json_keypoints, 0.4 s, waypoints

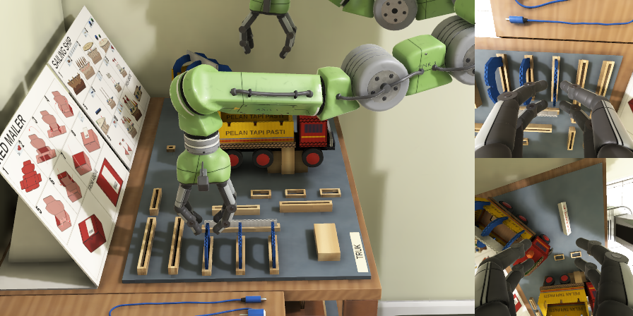R 475 -279 199, 9 0 -100, -97 21 -8, 70, tips 19 -43 147, 18 43 147, -18 43 146, -18 -42 147. L 598 322 85, -1 0 -100, 100 2 -1, 18, tips 19 17 147, 18 -17 146, -18 -18 147, -18 17 147. Base. Camera 513 1531 833, 2 -89 -46, -100 -1 -3
{"right": {"points": [464.9, -279.3, 318.7, 518.8, -288.9, 202.9, 431.5, -270.0, 195.3], "thumb": [18.6, -42.6, 146.8], "index": [18.4, 43.0, 146.7], "middle": [-18.4, 42.7, 146.5], "ring": [-18.4, -42.4, 146.8]}, "left": {"points": [598.9, 322.0, 205.0, 616.9, 321.8, 84.8, 578.6, 321.2, 85.2], "thumb": [18.5, 17.0, 146.9], "index": [18.4, -17.4, 146.3], "middle": [-18.4, -17.5, 147.0], "ring": [-18.4, 17.3, 146.9]}, "base": [0.0, 0.0, 0.000]}

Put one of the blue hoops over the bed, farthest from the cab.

{"right": {"points": [465.0, -279.7, 318.5, 518.9, -289.1, 202.7, 431.5, -270.2, 195.2], "thumb": [18.6, -42.8, 146.8], "index": [18.4, 42.4, 146.6], "middle": [-18.4, 42.6, 146.5], "ring": [-18.4, -42.8, 146.8]}, "left": {"points": [599.1, 324.8, 182.9, 617.5, 325.0, 62.8, 579.6, 324.6, 63.0], "thumb": [18.5, 16.9, 146.9], "index": [18.4, -18.2, 146.3], "middle": [-18.4, -17.4, 147.0], "ring": [-18.4, 17.4, 146.8]}, "base": [0.4, 0.1, 0.000]}
